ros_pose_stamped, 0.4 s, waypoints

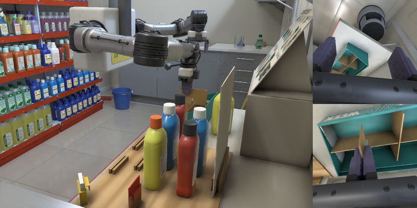R 426 -47 142, 0 -1 -100, 3 100 -1, 2. L 370 320 268, 0 0 -100, 91 42 0, 94. Camera 716 -1134 461, -35 88 -32, 93 37 2
right_pose: {position: {x: 0.4258, y: -0.0470, z: 0.1424}, orientation: {x: -0.015, y: -1.000, z: 0.003, w: 0.001}}
right_gripper: {position: 0.0021}
left_pose: {position: {x: 0.3695, y: 0.3199, z: 0.2679}, orientation: {x: -0.537, y: -0.844, z: 0.000, w: 0.000}}
left_gripper: {position: 0.0940}

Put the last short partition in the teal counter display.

right_pose: {position: {x: 0.4264, y: -0.0472, z: 0.1325}, orientation: {x: -0.015, y: -1.000, z: 0.003, w: 0.000}}
right_gripper: {position: 0.0001}
left_pose: {position: {x: 0.3695, y: 0.3200, z: 0.2679}, orientation: {x: -0.537, y: -0.844, z: 0.000, w: 0.000}}
